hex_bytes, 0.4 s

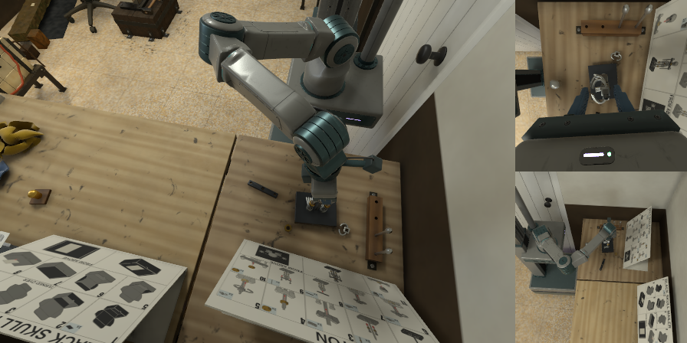R 154 543 200, 27 96 -3, -12 0 -99, 47. Base. Camera 1526, -2 91 42, 100 2 0

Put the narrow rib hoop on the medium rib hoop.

8028007AE800800800941800800800
